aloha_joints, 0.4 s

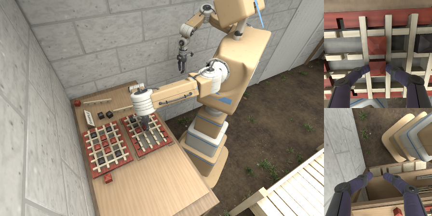R joints 104 14 -110 104 -70 8 40, 360 -136 980, 0 0 -100, -76 65 0, 20, tips 0 -19 146, 0 18 147. L joints 82 57 -111 104 -63 -10 -74, 325 384 856, -1 -1 -100, 88 -48 0, 28, tips 0 22 145, 0 -23 146. Torso joints 578. Base. Camera -111 870 1718, 37 -58 -73, -84 -55 1
[1.432, 1.003, -1.937, 1.810, -1.103, -0.180, -1.297, 0.22, 0.000, 0.022, 0.145, 0.000, -0.023, 0.146, 1.811, 0.238, -1.925, 1.814, -1.230, 0.147, 0.696, 0.16, 0.000, -0.019, 0.146, 0.000, 0.018, 0.147, 0.578, 0.000, 0.000, 0.000]

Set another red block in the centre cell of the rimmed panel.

[1.430, 1.003, -1.937, 1.808, -1.100, -0.181, -1.299, 0.28, 0.000, 0.027, 0.146, 0.000, -0.027, 0.146, 1.811, 0.238, -1.925, 1.812, -1.230, 0.148, 0.696, 0.17, 0.000, -0.019, 0.146, 0.000, 0.019, 0.146, 0.578, 0.000, 0.000, 0.000]
